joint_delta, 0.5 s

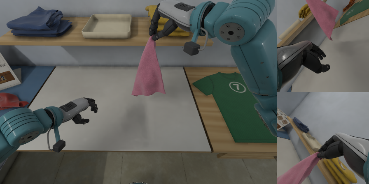R joints 62 28 -35 121 42 -70 26, 524 -50 422, 47 36 -81, 64 50 59, 0, tips 15 38 126, 19 54 126, 4 52 127. L joints 2 52 -18 140 31 -57 22, 389 192 157, 23 -13 -97, -84 48 -26, 31, tips 15 -24 124, 21 -70 125, 4 -70 125. Torso joints 354. Base. Head 0 50. Camera 130 0 606, 65 0 -76, 0 -100 0

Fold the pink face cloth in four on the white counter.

R500500500500500500500499t503527490i500484494m501489494 L500500500500500500500501t500501500i500500500m500500500 B500500500 E500499
